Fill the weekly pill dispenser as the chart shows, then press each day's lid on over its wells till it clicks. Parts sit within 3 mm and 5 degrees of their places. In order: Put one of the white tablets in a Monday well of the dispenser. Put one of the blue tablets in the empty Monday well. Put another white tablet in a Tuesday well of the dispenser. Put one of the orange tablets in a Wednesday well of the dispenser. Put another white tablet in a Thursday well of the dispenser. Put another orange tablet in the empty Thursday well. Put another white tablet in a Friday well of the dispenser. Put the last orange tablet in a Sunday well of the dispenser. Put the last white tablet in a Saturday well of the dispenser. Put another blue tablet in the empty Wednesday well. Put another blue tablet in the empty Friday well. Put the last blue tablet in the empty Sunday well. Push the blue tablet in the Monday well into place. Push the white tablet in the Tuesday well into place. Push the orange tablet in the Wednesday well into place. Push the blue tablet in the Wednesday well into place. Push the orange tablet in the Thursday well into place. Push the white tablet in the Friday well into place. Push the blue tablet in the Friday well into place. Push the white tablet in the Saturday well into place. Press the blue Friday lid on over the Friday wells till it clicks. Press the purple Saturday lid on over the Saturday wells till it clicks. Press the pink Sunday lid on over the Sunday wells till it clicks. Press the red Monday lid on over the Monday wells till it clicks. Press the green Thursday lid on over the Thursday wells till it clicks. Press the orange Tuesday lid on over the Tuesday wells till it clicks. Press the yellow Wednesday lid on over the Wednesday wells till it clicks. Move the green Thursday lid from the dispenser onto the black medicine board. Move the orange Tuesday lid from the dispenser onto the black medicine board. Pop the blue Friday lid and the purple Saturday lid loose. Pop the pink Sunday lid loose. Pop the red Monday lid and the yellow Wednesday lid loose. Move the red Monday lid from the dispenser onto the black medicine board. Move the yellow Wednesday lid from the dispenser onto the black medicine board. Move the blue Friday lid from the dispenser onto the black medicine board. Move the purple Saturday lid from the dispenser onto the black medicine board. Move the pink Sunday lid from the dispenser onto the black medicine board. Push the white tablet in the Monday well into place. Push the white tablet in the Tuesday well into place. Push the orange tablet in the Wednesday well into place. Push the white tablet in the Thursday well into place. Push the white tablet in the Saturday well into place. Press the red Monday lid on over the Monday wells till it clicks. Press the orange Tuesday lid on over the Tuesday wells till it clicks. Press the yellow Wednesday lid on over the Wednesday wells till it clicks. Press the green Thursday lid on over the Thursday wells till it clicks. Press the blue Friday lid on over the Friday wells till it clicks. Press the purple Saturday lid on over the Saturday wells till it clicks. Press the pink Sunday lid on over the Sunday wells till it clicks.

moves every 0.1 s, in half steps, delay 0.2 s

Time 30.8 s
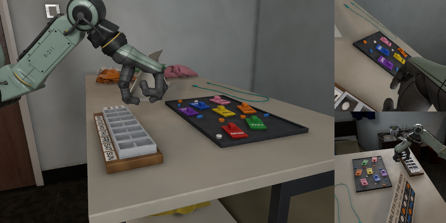C517 R489542409500600501594500534013t522534629i523579631m508553589r487549579e390528409

R606498499
R606502499
R606504499
R600508498
R591512500
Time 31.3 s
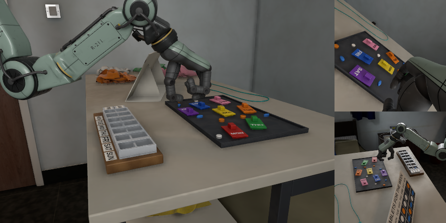C517 R521542409499600501594501534013t522534629i523579631m508552589r487549579e414520406

R573516499
R550516499
R529514498
R512508499
hold
